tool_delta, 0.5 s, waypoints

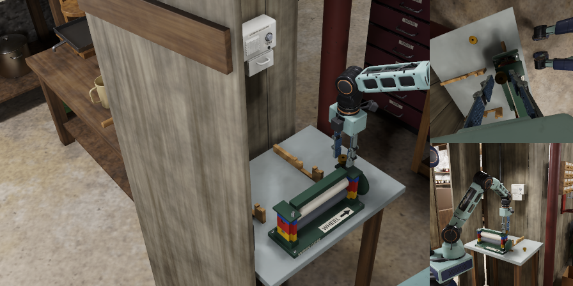R 304 1167 1248, 0 100 0, 57 0 -82, 43. Base. Camera 2114, -5 65 75, 100 8 0

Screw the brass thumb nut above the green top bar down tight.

R500500500500500501457 B500500500
